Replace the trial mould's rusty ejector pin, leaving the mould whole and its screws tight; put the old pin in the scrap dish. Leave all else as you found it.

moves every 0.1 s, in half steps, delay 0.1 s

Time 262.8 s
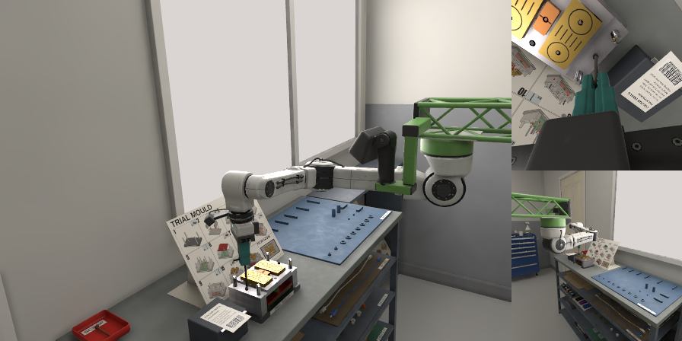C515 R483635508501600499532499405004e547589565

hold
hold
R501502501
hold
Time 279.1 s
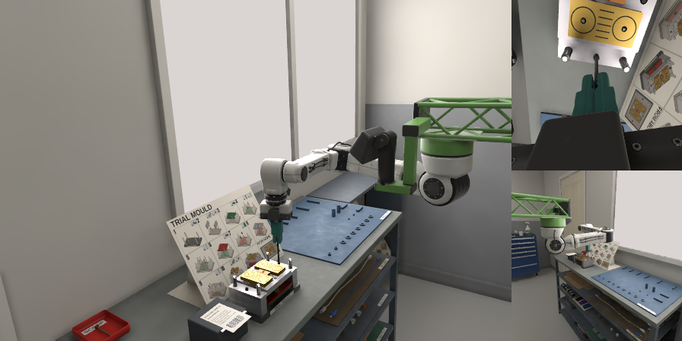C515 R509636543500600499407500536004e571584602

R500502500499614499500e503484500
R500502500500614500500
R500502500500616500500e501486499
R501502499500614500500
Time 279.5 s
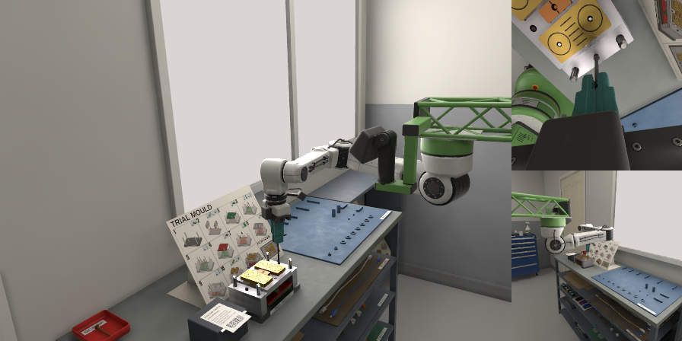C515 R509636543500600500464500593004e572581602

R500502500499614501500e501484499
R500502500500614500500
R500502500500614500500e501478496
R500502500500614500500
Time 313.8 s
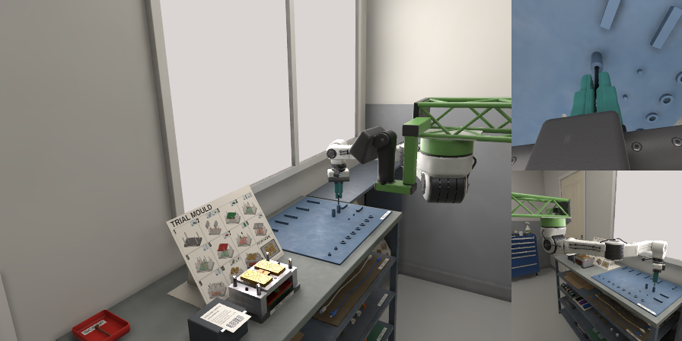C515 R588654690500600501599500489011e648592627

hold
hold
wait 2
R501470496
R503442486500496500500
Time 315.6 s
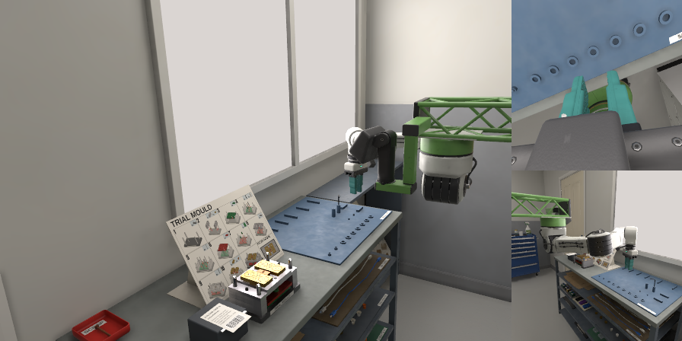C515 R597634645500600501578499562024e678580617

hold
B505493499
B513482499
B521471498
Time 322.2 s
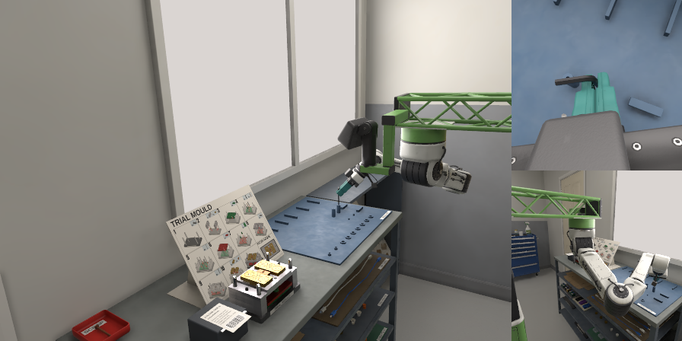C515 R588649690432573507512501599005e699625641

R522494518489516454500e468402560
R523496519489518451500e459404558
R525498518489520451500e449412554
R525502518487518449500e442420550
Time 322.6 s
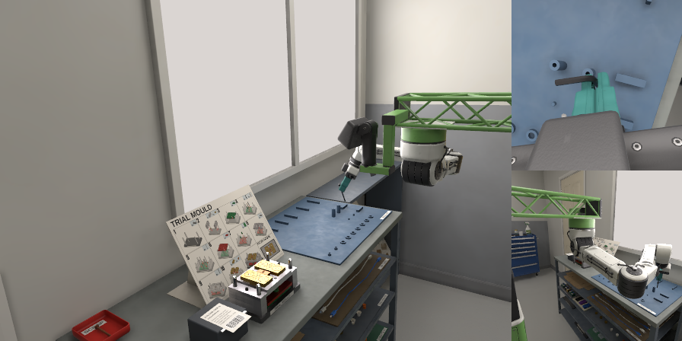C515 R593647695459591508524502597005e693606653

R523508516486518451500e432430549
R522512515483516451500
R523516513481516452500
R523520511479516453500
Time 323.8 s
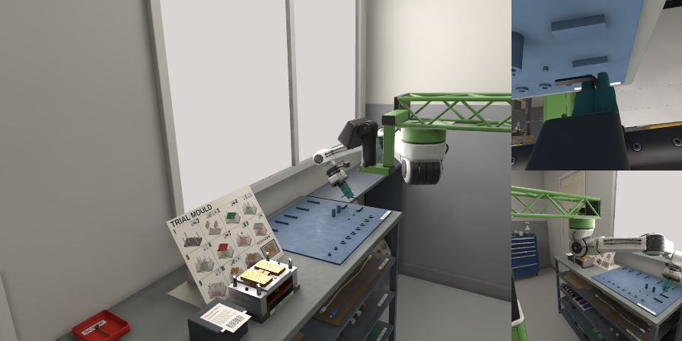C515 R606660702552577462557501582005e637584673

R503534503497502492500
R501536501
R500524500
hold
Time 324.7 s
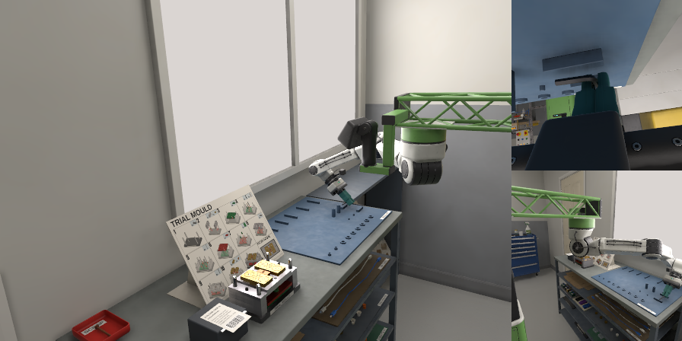C515 R607668703557570458560499580005e629591673

R500508500
R500506500
R500506500
hold
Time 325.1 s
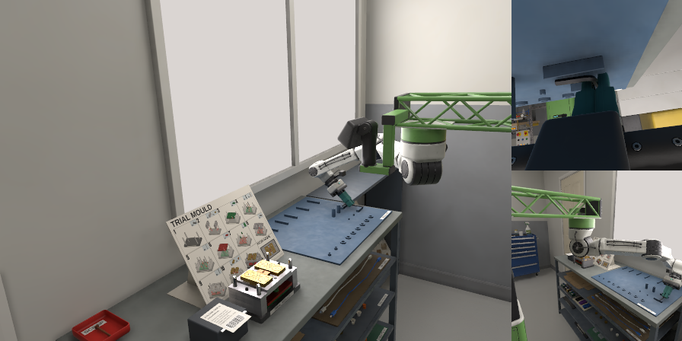C515 R607670703557570458559499580005e629592673

R500498500
hold
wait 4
R501500501499500501515
hold
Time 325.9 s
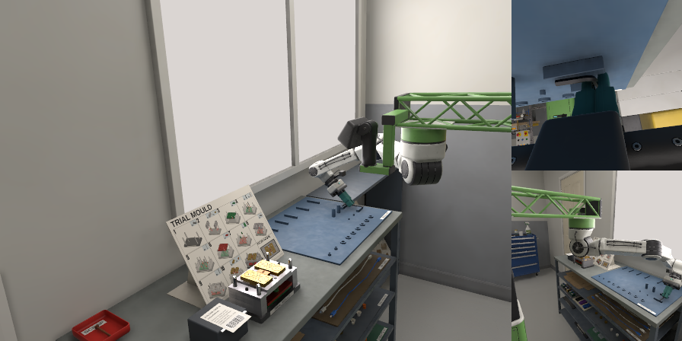C515 R607670703557570458559499580005e629592673

hold
hold
hold
hold
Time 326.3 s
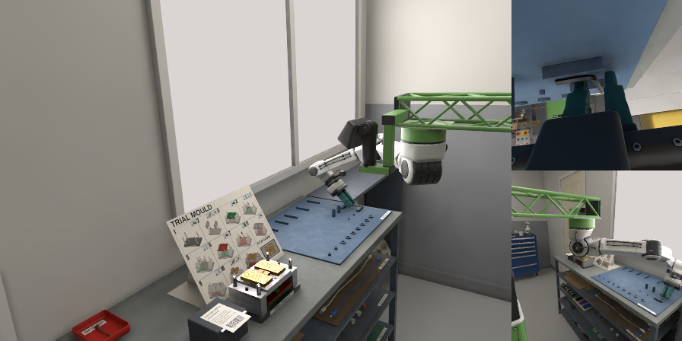C515 R607670703557571458559500580020e629592673

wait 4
R500500497
hold
hold
hold
R490476507
R481452515501500501500
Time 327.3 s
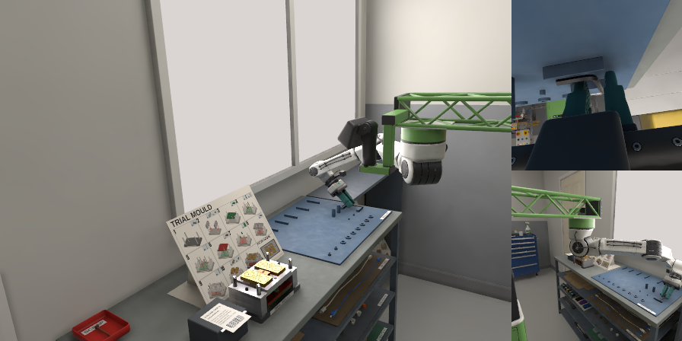C515 R607670703557571458559500580020e629592673

R481436512506500505500e490446499
R490428505510498512500e517416497
R508412494518498525500e572388491
R528406482524500533500e625384478
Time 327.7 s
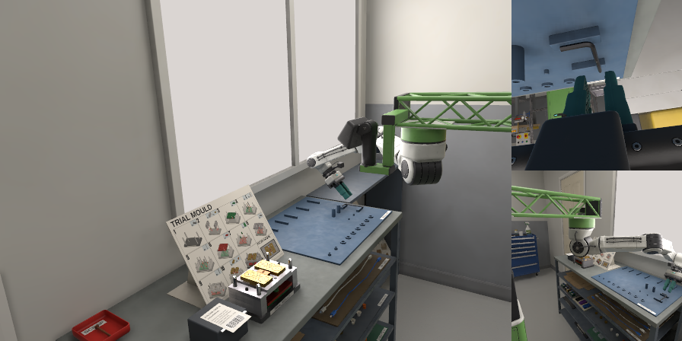C515 R604658705554575461559499581020e629582672

R550410464525500537500e657388458
R566422450524500536500e666400437
R577434441524500533500e676442426
R579444439521502530500e684502423
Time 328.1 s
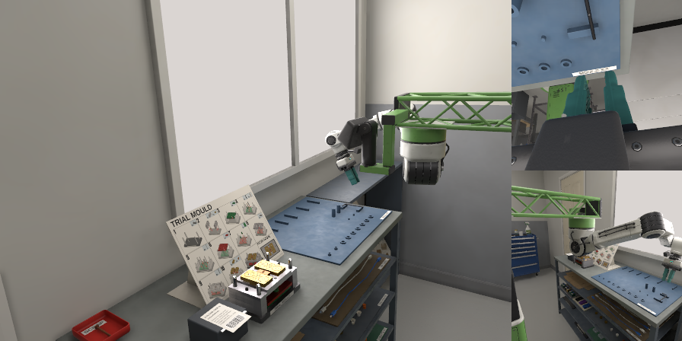C515 R613640699534591476558500581020e659558664

R568456451516502526500e653532433
R551468466512502519500e609536446
R526484481507500510500e556524470
R510494493
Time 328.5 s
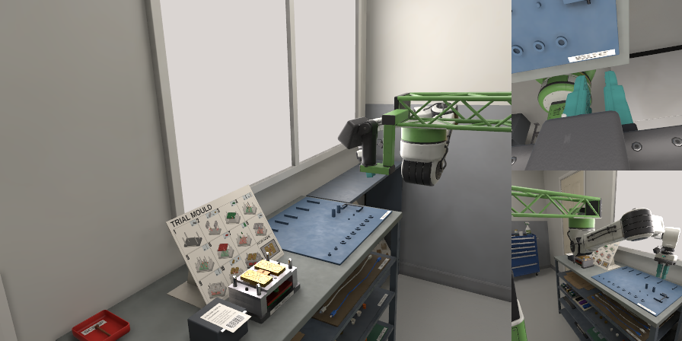C515 R627630688516598489559499581020e690560650

hold
hold
hold
hold
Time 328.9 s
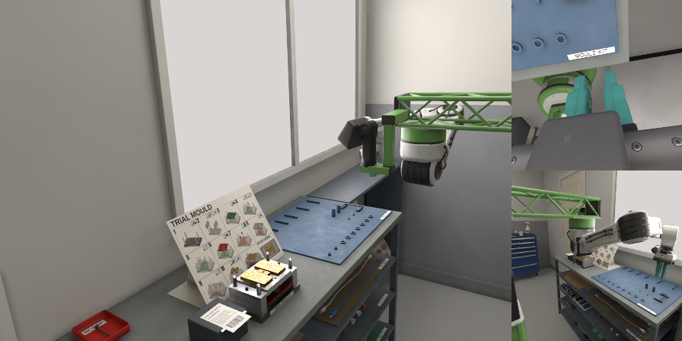C515 R628629687515598490559499581020e692562648

hold
hold
hold
hold
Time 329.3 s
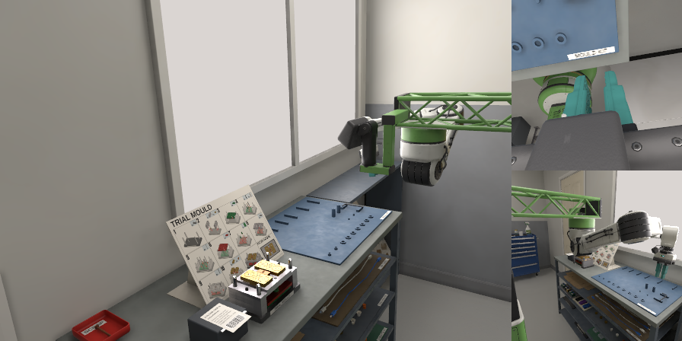C515 R628629687515598490559499581020e692562648

hold
hold
hold
hold
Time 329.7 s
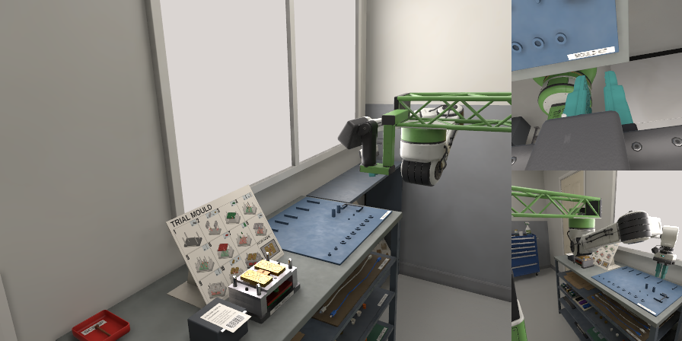C515 R628629687515598490559499581020e692562648

done
